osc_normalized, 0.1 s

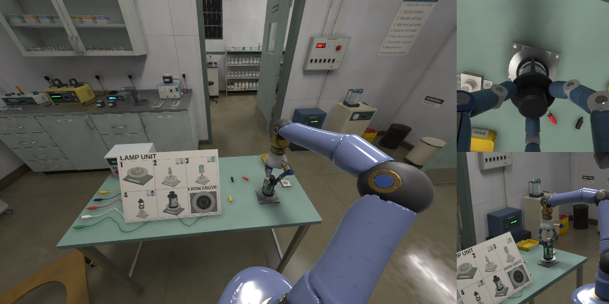R 516 -64 958, 0 0 -100, 22 98 0, 43, tips 0 -29 146, 25 15 147, -26 15 147. Camera 28 149 1467, 81 -2 -59, -3 -100 0

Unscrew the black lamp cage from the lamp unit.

[0.000, 0.000, 0.000, 0.000, 0.001, -0.312, 0.39, 0.000, 0.000, 0.000, 0.000, 0.000, 0.000, 0.000, 0.000, 0.000]
